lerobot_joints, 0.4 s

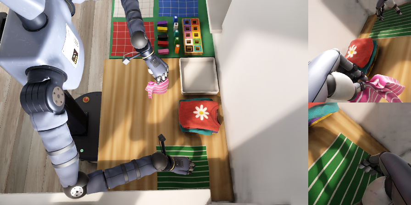R joints 13 51 -28 91 36 -48 25, 535 -378 815, -1 0 -100, 100 0 -1, 84, tips 15 -2 125, 21 96 126, 4 96 125, -13 97 122, -28 96 107. L joints 52 36 -79 120 30 -57 40, 444 -6 944, 10 -11 -99, -68 72 -15, 0, tips 13 -43 123, 22 -54 127, 4 -45 123, -12 -47 122, -28 -49 109. Torso joints 775. Base. Camera 403 -534 1985, 2 37 -93, 100 -3 1
{"right_j1.pos": 13.2, "right_j2.pos": 50.5, "right_j3.pos": -28.2, "right_j4.pos": 90.9, "right_j5.pos": 36.1, "right_j6.pos": -47.5, "right_j7.pos": 25.1, "right_grip.pos": 87, "right_thumb_x.pos": 14.9, "right_thumb_y.pos": -2.4, "right_thumb_z.pos": 124.8, "right_index_x.pos": 21.1, "right_index_y.pos": 96.3, "right_index_z.pos": 125.7, "right_middle_x.pos": 4.0, "right_middle_y.pos": 96.0, "right_middle_z.pos": 125.2, "right_ring_x.pos": -12.8, "right_ring_y.pos": 96.9, "right_ring_z.pos": 121.9, "right_little_x.pos": -27.7, "right_little_y.pos": 95.9, "right_little_z.pos": 106.6, "left_j1.pos": 52.2, "left_j2.pos": 35.9, "left_j3.pos": -78.6, "left_j4.pos": 120.2, "left_j5.pos": 30.4, "left_j6.pos": -57.4, "left_j7.pos": 40.3, "left_grip.pos": 0, "left_thumb_x.pos": 13.0, "left_thumb_y.pos": -42.6, "left_thumb_z.pos": 123.4, "left_index_x.pos": 21.8, "left_index_y.pos": -53.6, "left_index_z.pos": 126.6, "left_middle_x.pos": 3.8, "left_middle_y.pos": -44.8, "left_middle_z.pos": 123.3, "left_ring_x.pos": -12.3, "left_ring_y.pos": -47.2, "left_ring_z.pos": 121.9, "left_little_x.pos": -28.0, "left_little_y.pos": -48.9, "left_little_z.pos": 109.0, "t1.pos": 774.7, "forward.pos": 0.0, "left.pos": 0.0, "turn_left.pos": 0.0}

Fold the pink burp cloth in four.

{"right_j1.pos": 13.2, "right_j2.pos": 50.6, "right_j3.pos": -28.1, "right_j4.pos": 90.9, "right_j5.pos": 36.1, "right_j6.pos": -47.5, "right_j7.pos": 25.1, "right_grip.pos": 87, "right_thumb_x.pos": 14.9, "right_thumb_y.pos": -1.6, "right_thumb_z.pos": 124.8, "right_index_x.pos": 21.0, "right_index_y.pos": 96.5, "right_index_z.pos": 125.7, "right_middle_x.pos": 4.0, "right_middle_y.pos": 96.0, "right_middle_z.pos": 125.5, "right_ring_x.pos": -12.8, "right_ring_y.pos": 97.1, "right_ring_z.pos": 121.9, "right_little_x.pos": -27.9, "right_little_y.pos": 97.3, "right_little_z.pos": 106.3, "left_j1.pos": 50.0, "left_j2.pos": 36.7, "left_j3.pos": -76.4, "left_j4.pos": 121.2, "left_j5.pos": 24.9, "left_j6.pos": -60.5, "left_j7.pos": 46.0, "left_grip.pos": 0, "left_thumb_x.pos": 18.9, "left_thumb_y.pos": -73.2, "left_thumb_z.pos": 107.7, "left_index_x.pos": 19.1, "left_index_y.pos": -30.8, "left_index_z.pos": 116.5, "left_middle_x.pos": 4.8, "left_middle_y.pos": -38.6, "left_middle_z.pos": 120.2, "left_ring_x.pos": -12.3, "left_ring_y.pos": -47.7, "left_ring_z.pos": 121.8, "left_little_x.pos": -28.0, "left_little_y.pos": -48.8, "left_little_z.pos": 109.0, "t1.pos": 774.6, "forward.pos": 0.1, "left.pos": 0.0, "turn_left.pos": 0.0}
